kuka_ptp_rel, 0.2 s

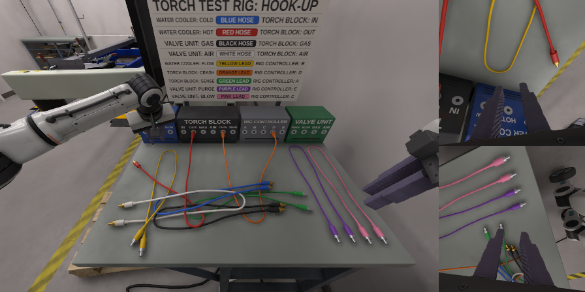R joints 125 89 -105 126 106 -95 -18, 339 -341 181, 11 17 -98, -85 53 0, 27. L joints 83 29 -79 79 56 -90 77, 645 223 111, 40 22 -89, -49 87 -1, 27. Torso joints 373. Base. Head -2 41. Camera 154 -2 491, 76 -2 -65, -3 -100 0

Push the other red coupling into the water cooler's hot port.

R: PTP_REL {A1 0.00, A2 0.04, A3 -0.01, A4 -0.02, A5 -0.01, A6 -0.01, A7 -0.05}
L: PTP_REL {A1 -1.75, A2 5.34, A3 1.47, A4 2.73, A5 -0.17, A6 -3.23, A7 6.16}
